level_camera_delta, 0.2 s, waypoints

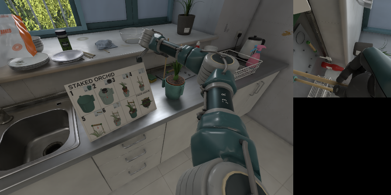R 112 298 745, 76 60 25, -32 0 95, 0, tips 15 36 125, 16 54 126, 6 44 66, -10 41 59, -22 40 54. Base. Head -48 40. Camera 588, 0 65 76, 100 0 0

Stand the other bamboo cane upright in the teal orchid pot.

R500501500t501508498i501492497m500500500r500500500l501499501 B500500500 E500500
